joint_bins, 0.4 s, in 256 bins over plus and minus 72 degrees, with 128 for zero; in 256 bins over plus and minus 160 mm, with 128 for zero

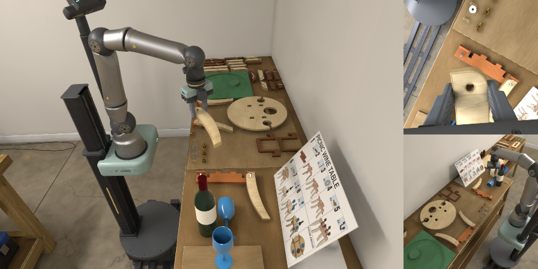R joints -23 -1 -41 103 1 79 38, 411 -119 361, -1 3 -100, 83 55 1, 40. Torso joints 540. Base. Camera 501 -976 929, -8 78 -62, 100 4 -8

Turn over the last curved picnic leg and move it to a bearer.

136 130 124 137 130 118 170 0 128 128 128 128
